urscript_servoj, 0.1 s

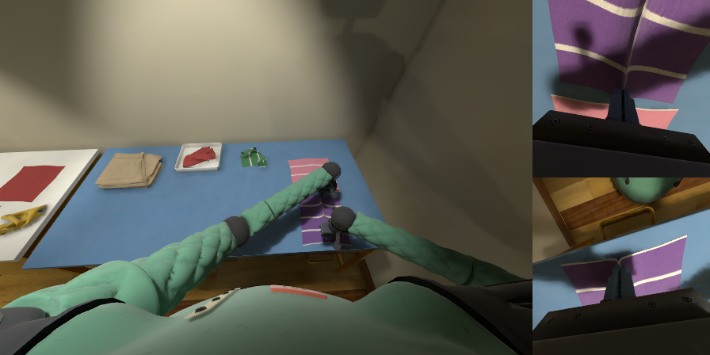R joints -3 58 -41 126 38 -81 56, 407 -319 835, 0 0 -100, 7 100 0, 2. L joints 34 -12 -61 68 23 -94 57, 638 -338 835, 0 0 -100, 8 100 0, 2. Torso joints 915. Base. Camera 136 -14 1667, 61 -3 -79, -6 -100 -1
servoj([-0.0463, 1.0043, -0.7095, 2.2045, 0.6592, -1.4179, 0.9861]) # right
rq_move(250) # right
servoj([0.5857, -0.2102, -1.0621, 1.1880, 0.4050, -1.6472, 0.9865]) # left
rq_move(250) # left
set_torso([0.915])
set_base([0.000, 0.000, 0.0000])

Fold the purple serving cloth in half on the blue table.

servoj([-0.0339, 1.0344, -0.6863, 2.2682, 0.6955, -1.4693, 1.0101]) # right
rq_move(254) # right
servoj([0.5959, -0.2083, -1.0428, 1.2511, 0.4142, -1.7103, 0.9957]) # left
rq_move(253) # left
set_base([0.000, 0.000, -0.0002])
